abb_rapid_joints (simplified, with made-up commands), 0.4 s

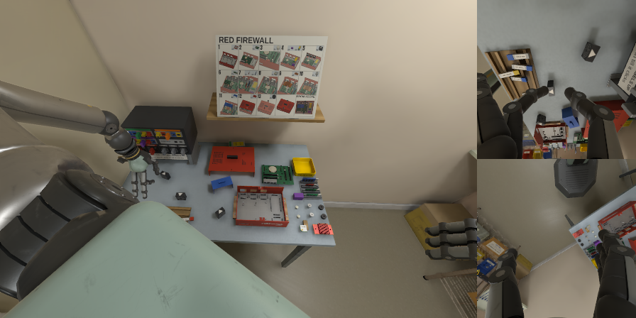R joints 152 53 -126 131 -81 37 70, 384 -270 1329, 0 0 -100, 0 100 0, 126, tips 0 -75 145, 23 74 147, 0 74 147, -23 74 147. L joints 15 108 -65 103 -33 15 -63, 274 604 1012, 9 -14 -99, 93 38 3, 25, tips 0 23 145, 23 -103 129, 0 -21 146, -23 -103 129. Torso joints 934. Base. Camera 117 45 1657, 53 36 -76, 56 -83 0
T_ROB_R: MoveAbsJ [152.0,52.9,-125.9,131.4,-80.7,36.6,69.9], v10, fine, tool0;
T_ROB_R: g_MoveTo 126.1;
T_ROB_R: Set_thumb [0.0,-75.3,145.1];
T_ROB_R: Set_index [23.0,73.6,146.7];
T_ROB_R: Set_middle [0.0,73.6,146.7];
T_ROB_R: Set_ring [-23.0,73.6,146.7];
T_ROB_L: MoveAbsJ [15.3,108.0,-64.9,102.6,-33.5,15.2,-63.5], v10, fine, tool0;
T_ROB_L: g_MoveTo 25.4;
T_ROB_L: Set_thumb [0.0,22.6,145.1];
T_ROB_L: Set_index [23.0,-102.5,129.2];
T_ROB_L: Set_middle [0.0,-20.6,146.4];
T_ROB_L: Set_ring [-23.0,-102.6,129.0];
Set_torso [934.1];
Set_base [0.0,0.0,0.0];

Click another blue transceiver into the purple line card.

T_ROB_R: MoveAbsJ [152.1,52.9,-125.8,131.3,-80.8,36.8,69.8], v10, fine, tool0;
T_ROB_L: MoveAbsJ [10.9,105.7,-59.7,108.2,-40.6,8.2,-92.6], v150, fine, tool0;
T_ROB_L: g_MoveTo 24.9;
T_ROB_L: Set_thumb [0.0,22.8,145.4];
T_ROB_L: Set_index [23.0,-102.0,129.7];
T_ROB_L: Set_middle [0.0,-21.3,146.3];
T_ROB_L: Set_ring [-23.0,-102.6,128.9];
Set_torso [933.2];
